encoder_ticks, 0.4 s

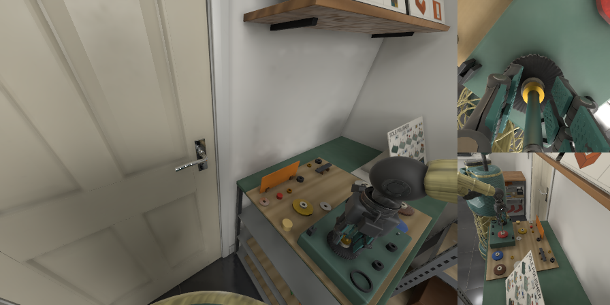R joints 144 37 46 135 -62 -60 74, 496 -116 120, 1 0 -100, 0 -100 0, 37. Torso joints 493. Camera 125 47 561, 70 45 -56, 54 -84 0
3690,2470,2568,3585,1347,1368,2886,37,493

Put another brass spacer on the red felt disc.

3733,2491,2606,3558,1418,1301,2846,37,494
